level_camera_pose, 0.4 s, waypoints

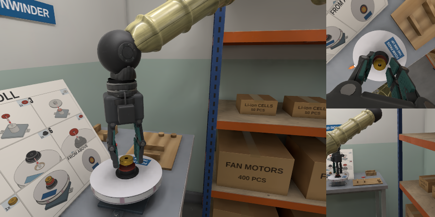R -87 233 412, 0 100 0, 95 0 33, 42. Base. Camera 347, 0 28 96, 100 0 0
R478558353500600500595500533042 B500500500

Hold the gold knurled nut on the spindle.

R478558353501600500587499550042
